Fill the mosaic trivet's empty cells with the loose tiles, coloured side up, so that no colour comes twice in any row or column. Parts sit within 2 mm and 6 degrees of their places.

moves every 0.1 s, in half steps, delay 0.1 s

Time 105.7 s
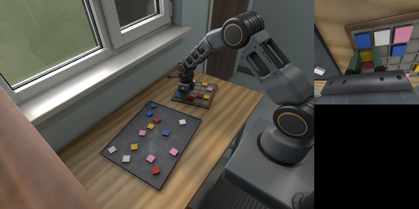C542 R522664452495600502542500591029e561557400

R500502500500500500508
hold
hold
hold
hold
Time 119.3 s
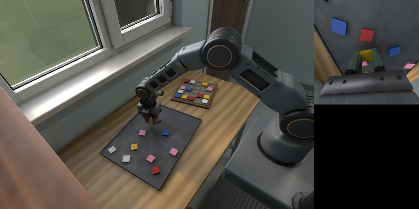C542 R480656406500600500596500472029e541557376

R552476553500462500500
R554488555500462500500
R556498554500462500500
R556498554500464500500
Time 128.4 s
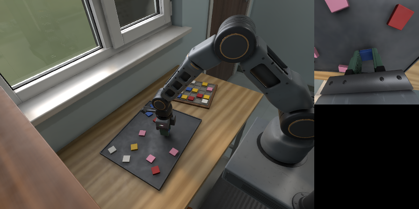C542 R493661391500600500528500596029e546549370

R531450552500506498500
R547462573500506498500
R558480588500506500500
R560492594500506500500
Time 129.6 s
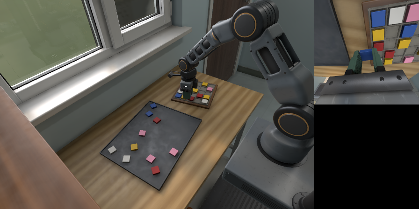C542 R528654445500600499540501592029e565548394

R540516563
R531518550502502500500
R520518533502502500500
R509516517
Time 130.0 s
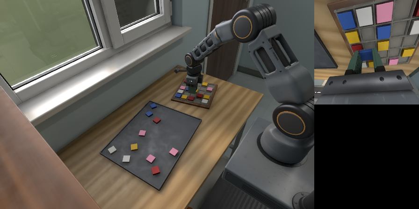C542 R535658455500600500542500591029e567553400

R502510506
hold
R500500500
hold
R500502500
R500510498
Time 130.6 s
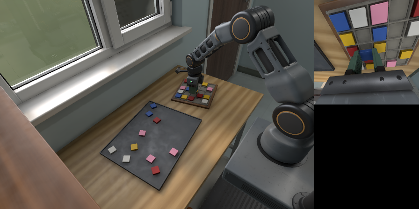C542 R535659456500600500542500591029e567554401

R500518498
R500520500502502500500
R498516500
R500512498
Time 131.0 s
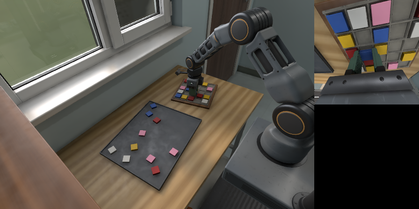C542 R535663456500600501543499590029e566555402

R500506500
hold
R500500500500500500510
R500500500500500500508
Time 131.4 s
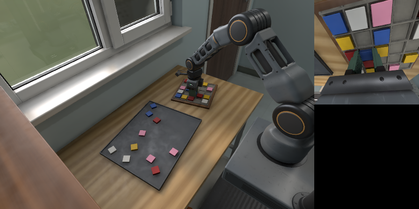C542 R535664456500600501543499590029e566556403

hold
hold
hold
hold
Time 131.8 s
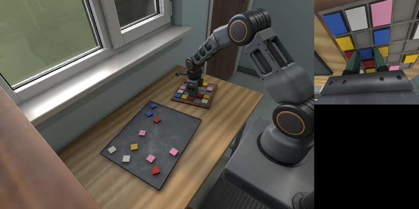C542 R535664456500600501543499590037e566556403

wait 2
R500488500
R496474496
R485460485500498500500
R470456470498494500500
R447462451500492500500
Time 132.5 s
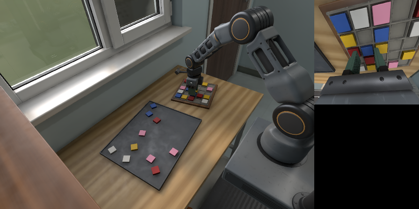C542 R533658454500600501542499591037e566552398

R428476435500492500500
R417490423500492498500
R415498419498492500500
R413500420498492500500
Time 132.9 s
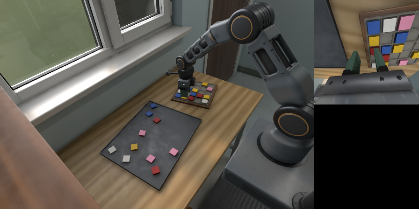C542 R515653438500600501536499593037e560549390

R413500422500492500500
R413500422500490500500
R415500419498490500500
R415500419498490502500
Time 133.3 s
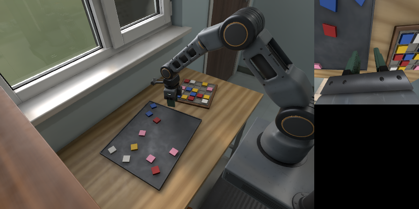C542 R497653421501600500530499596037e551551383

R413502422500492502500
R413504422500492500500
R415506421498492500500
R421510427498492500500
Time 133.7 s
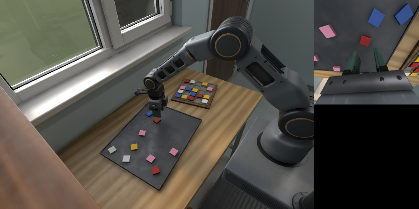C542 R481654407501600501524499597037e542556375

R430516434500492502500
R444522448500494502500
R459528463498494502500
R475526480
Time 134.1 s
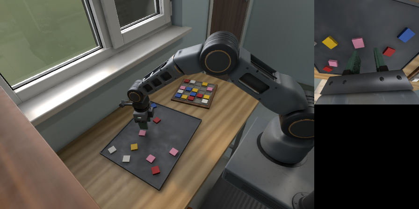C542 R467658393500600500519500598037e535563371

R487522491500498500500
R496512496
hold
hold
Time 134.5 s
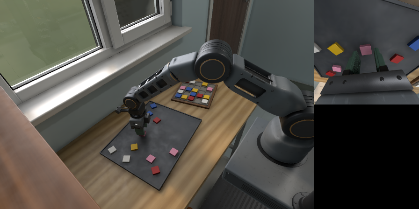C542 R465661392500600500518500598037e533565370

hold
R498510500500502500500
R498520500
R498524498500502500500
R498518500
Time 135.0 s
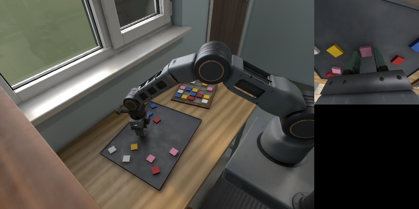C542 R465664392500600500519500598037e532567371

R500512500
R500506500
R500502500
R500500500500500500488
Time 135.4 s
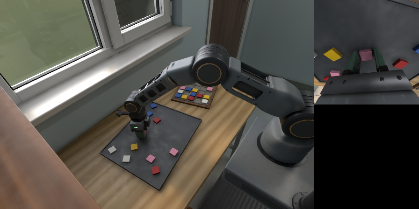C542 R465666392500600500520500598037e531568371

hold
hold
hold
hold
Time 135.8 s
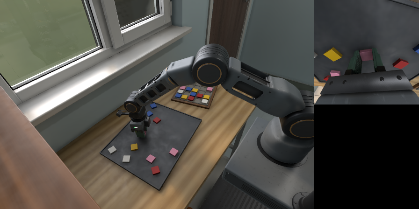C542 R465666392500600500520500598029e531568371

hold
R500500500500500500495
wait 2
R500488500
R502474502
R511456507500502500500
R525448518500504500500
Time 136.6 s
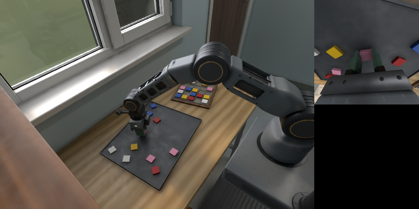C542 R466660393500600500520500598029e533565370

R550450535500506500500
R574462551500508500500
R588480560500508500500
R592492564500508500500
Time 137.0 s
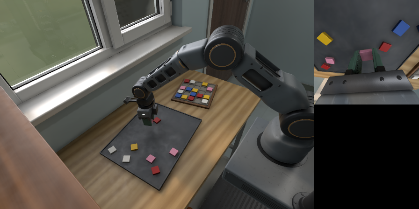C542 R481653403499600500526500597029e542554374

R595498566500508498500
R595500566500510498500
R595500566500510498500
R595500566500508500500
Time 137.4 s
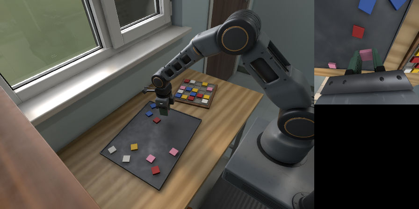C542 R501653417500600500532501595029e552548380

R595500566500508500500
R594502564500508500500
R594502564500508498500
R592504564502508498500
